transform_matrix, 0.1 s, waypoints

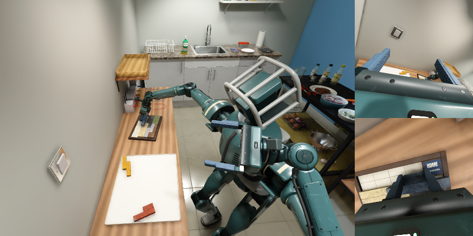R 374 -717 56, 32 -19 -93, -52 -86 0, 51. L 353 130 537, 75 -66 -7, -59 -71 39, 110. Base. Camera 589 404 880, -34 -72 -60, -91 42 1
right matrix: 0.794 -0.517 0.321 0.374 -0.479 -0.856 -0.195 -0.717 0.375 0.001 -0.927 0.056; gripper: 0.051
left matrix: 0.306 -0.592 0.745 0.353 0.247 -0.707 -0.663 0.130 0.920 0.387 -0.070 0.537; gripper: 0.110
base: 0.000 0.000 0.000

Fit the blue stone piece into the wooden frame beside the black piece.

right matrix: 0.793 -0.519 0.319 0.373 -0.481 -0.855 -0.196 -0.716 0.375 0.002 -0.927 0.041; gripper: 0.043
left matrix: 0.306 -0.592 0.745 0.353 0.247 -0.707 -0.663 0.131 0.920 0.387 -0.069 0.536
